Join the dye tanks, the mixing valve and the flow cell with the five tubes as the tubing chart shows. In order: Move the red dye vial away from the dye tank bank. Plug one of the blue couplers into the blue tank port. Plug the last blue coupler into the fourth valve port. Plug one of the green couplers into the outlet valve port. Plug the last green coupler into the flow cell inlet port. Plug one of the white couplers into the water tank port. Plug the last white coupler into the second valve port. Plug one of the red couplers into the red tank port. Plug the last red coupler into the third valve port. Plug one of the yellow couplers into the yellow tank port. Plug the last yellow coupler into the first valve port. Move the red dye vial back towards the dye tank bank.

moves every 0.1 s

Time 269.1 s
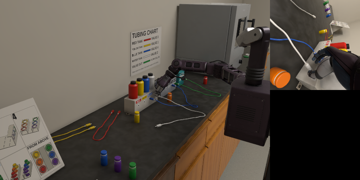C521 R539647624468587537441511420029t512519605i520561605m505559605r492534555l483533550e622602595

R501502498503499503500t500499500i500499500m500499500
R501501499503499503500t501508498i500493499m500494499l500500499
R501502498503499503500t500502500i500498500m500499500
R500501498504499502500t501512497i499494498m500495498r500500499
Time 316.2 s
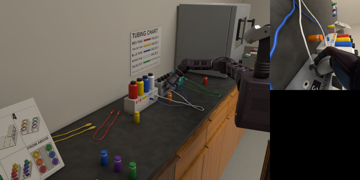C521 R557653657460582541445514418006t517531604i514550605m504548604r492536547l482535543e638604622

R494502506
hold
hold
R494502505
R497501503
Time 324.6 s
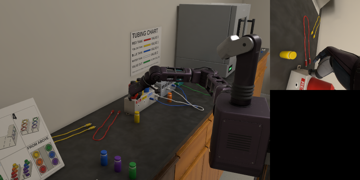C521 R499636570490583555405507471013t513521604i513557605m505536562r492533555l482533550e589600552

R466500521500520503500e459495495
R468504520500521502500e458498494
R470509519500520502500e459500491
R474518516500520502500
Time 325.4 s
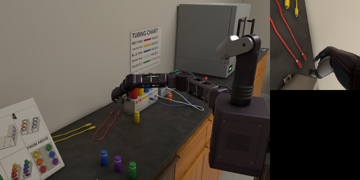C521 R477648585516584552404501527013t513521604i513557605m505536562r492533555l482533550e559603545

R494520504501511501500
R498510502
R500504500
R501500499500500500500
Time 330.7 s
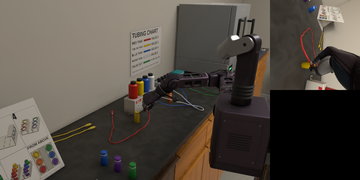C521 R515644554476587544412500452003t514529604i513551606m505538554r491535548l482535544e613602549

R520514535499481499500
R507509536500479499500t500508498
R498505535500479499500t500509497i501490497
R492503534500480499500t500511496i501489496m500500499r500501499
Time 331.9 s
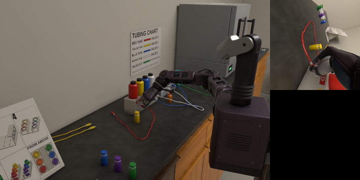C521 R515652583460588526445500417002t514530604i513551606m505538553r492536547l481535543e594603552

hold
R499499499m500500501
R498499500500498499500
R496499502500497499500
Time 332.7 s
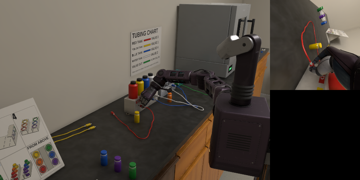C521 R513652585461589523449500414003t513529604i513551606m505538554r492536548l482535544e588603552

R495499502
R496499501
R497499501t500508497r500500501
Rt500510497i501490497r499500500
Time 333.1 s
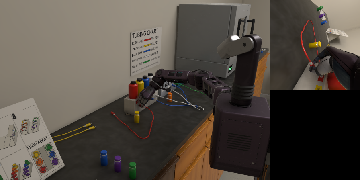C521 R512652586461589523449500414002t514530604i513551606m505538554r492536548l482535544e585603552

Rt500511497i502488496m500500499r500500499
Rt500512496i502487495l500500499
Rt500514495i502484494
R498500500i502484494m500500499
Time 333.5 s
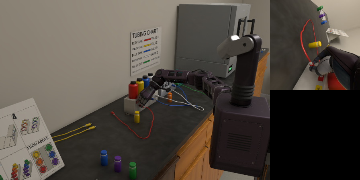C521 R512652586461589523449500414002t514530604i514550606m505538554r492536548l482535543e585603552

R496500501t500515494
hold
R496500502
R496500501t499513495
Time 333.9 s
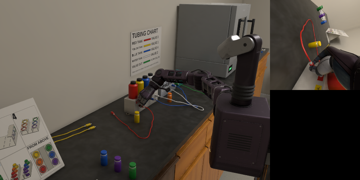C521 R511652586461589523449500414001t514531604i513550606m505538553r492536547l482535543e584603552

hold
hold
R497501501
R497501502
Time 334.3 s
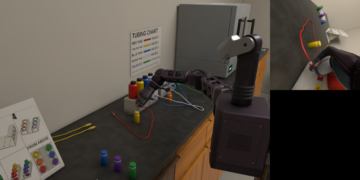C521 R511652586461589523449500414001t515530604i513550606m505538553r492536547l482535543e583603552

hold
R497500501
hold
hold
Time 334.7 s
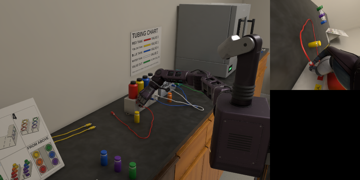C521 R511652586461589523449500414001t515530604i513550606m505538553r492536547l482535543e583603552

R499500499t499509497i502490497
R500500498t499501500i500498500
Rt500498500i500502500
Rt500496500i499503500
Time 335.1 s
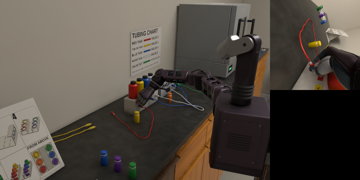C521 R511652586461589523449500414003t515529604i513552606m505538553r492536547l482535543e584603552

Rt500492500i500508499m500500501r500500501l500500501
R500498498t499488500i500511499m500500502r500499504l501498502
R502491498t499492500i500507499m500499506r500499503l500499504
R503484497t498496500m500500505r500499505l500499503
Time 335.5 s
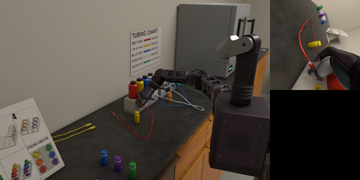C521 R511652586461589523449500414016t514520604i513560605m505537554r492535550l482534544e585603552

R505481496m500500505r500499504
R506484494i500499500m500500504r500499504l500500501
R505490495m500499504r500500502l500500501
R503495497l500500501
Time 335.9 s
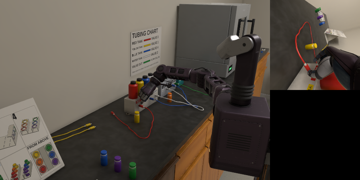C521 R513645585461589524449500414018t513518604i513561605m506537561r492534555l482533547e588601552

Rr500500501l500500501
R500499499l500500501
Rl501500501
Rt500499500i500502500
Rt500493502i501509502m499501510
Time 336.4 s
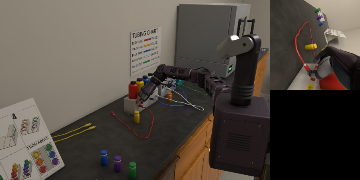C521 R513645585461589523449500414019t513518604i513562605m505536563r492534556l482533549e588601552

Rt500483501i503518501m499509527l500500501
Rt500476499i506523499m499534539
Rt500478497i504517498m500551532
Ri504512498m501539516l500500501
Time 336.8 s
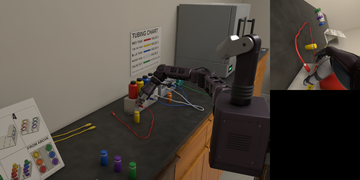C521 R513645585461589523449500414074t513493604i518585605m505574605r492534556l482533549e588601552

Rm501523503
Rm501510499
hold
hold
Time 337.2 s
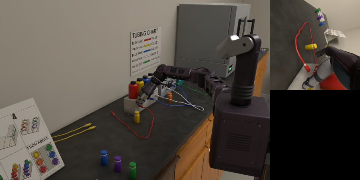C521 R513645585461589523449500414081t512490603i520590604m506589605r492534556l482533550e588601552

Rm500501500
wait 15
R500501499501500501500t500505501i500496501m500496500
R500502499502501502500t500517501i500485501m500488500
R500503499502501503500m500488500
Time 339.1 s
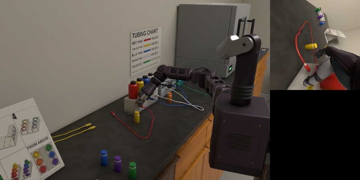C521 R513646585460588525448501415069t513499604i520580606m506582605r492534556l482533550e589601552

R500503499502501503500t500514500i500488500m500488500
R499504498502501504500t500514500i500489500m500488500
R499504498502502504500t500515500i500488500m500488500
R500503499502502503500t500508500i500489500m500488500
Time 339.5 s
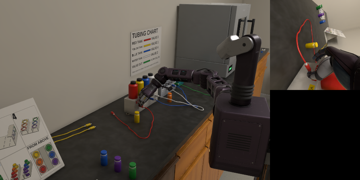C521 R512647585456585528446500416037t512517604i520565605m505568605r492534556l482533550e592602552

R500503499502501503500t500505500i500495500m500488500
R499503499502501503500t500502500i500495500m500495500
R499504499502501503500i500496500m500495500
R499503499502502503500t500499500i500499500m500499500
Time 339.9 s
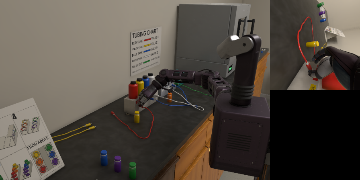C521 R512649585454583531445500416027t513519604i520559605m505559605r492534556l482533550e594603552

R500504498502502503500t501509498i500495499m500494498r500500499l500500499
R499505499502501503500t500502500i500499500m500499500r499500500l500499500
R499507499502501503500t501510498i500494499m500495499r500500499l500500499
R498508500t500497501i500501500m500501501r500500501l500500501
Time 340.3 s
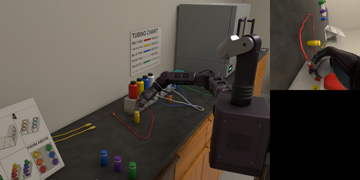C521 R511651585451580534443500418017t513525603i520555605m505555604r492534555l482533550e596603552

R498509500m500502501
R498505500m500503501
hold
Rr500500499
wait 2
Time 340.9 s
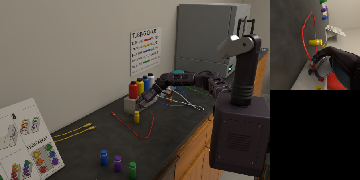C521 R511653586451580534443500418024t513521604i520558605m505558605r492534555l482533551e595604552

Rt500505500i500496500m500495500
hold
Rt500505500i500496500m500494500
Rt500504500i500496500m500494500
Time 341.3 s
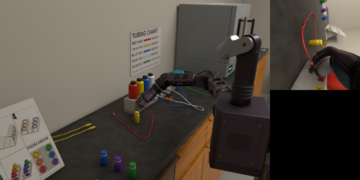C521 R511653586451580534443500418015t513526604i520554605m505552606r492534555l482533551e595604552

Rt500504500i500496500m500494500
Rt500504500i500496500m500499499
R500500499t499500500i500496500m500500499
Ri500495500
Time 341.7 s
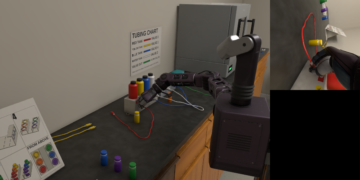C521 R511653586451580534443500418011t513527605i520550606m506551605r492534555l482533551e595604552

Rt500505499i500499500m500496499l501500499
Rt501513496i499497498m499493497r500500498l501500498
Rt502515495i499496497m499492497
Rr500500497l501500498
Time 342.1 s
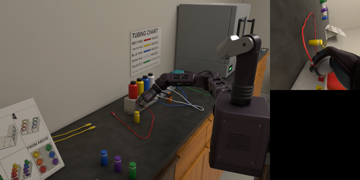C521 R511653586451580534443500418008t513529604i520550605m505550605r492534554l482533549e595604552

R500499499i499494498l500500498
R500498500t501512496r500500498
Rm500492497r500500498l500500498
hold
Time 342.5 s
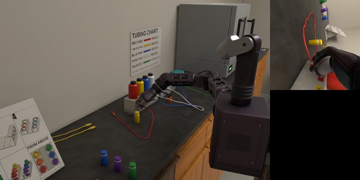C521 R511653586451580534444500417008t513529604i520549605m505550605r492533551l482533546e595604552

Rt501513496i499493498m500491497r500500498l501501498
Rt501514495m499490496r500500498
Rt501516494i498492497r500500498l500500498
Rt502521491i498490496m499487494r500501498l500500498
R498500501t504531484i497485493m499482490
R496501502t505534481i497483492m498481489l500501499
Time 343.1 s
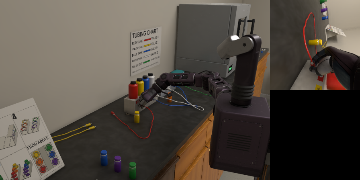C521 R511653586451580534444500417007t513530604i520548605m506550605r492534548l482534544e594604552

R495501503m498480489r499501499
R494501504t504533481
R493502505r500501499
R492503506r500501499l500501500
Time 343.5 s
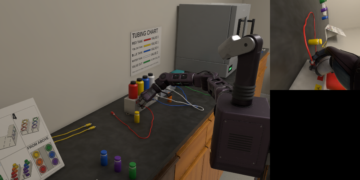C521 R510653586451580534444500417005t515531604i524547604m506550605r491535547l482535543e592605552

R491503506
R492503505
hold
hold
